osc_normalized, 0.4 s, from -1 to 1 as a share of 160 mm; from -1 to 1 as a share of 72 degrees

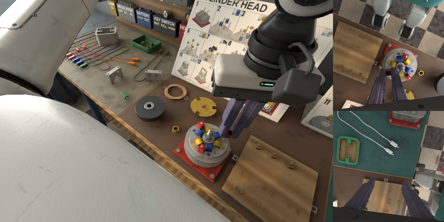R 363 -220 992, 0 0 -100, -100 1 0, 70. L 355 48 970, 0 -1 -100, -49 87 -1, 13. Base. Camera 130 47 1254, 50 39 -77, 61 -79 0

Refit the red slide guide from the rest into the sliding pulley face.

[0.000, 0.000, 0.000, 0.000, 0.000, 0.000, -0.09, 0.003, -0.003, -0.048, 0.004, -0.005, 0.007, 0.85, 0.000, 0.000, 0.000]
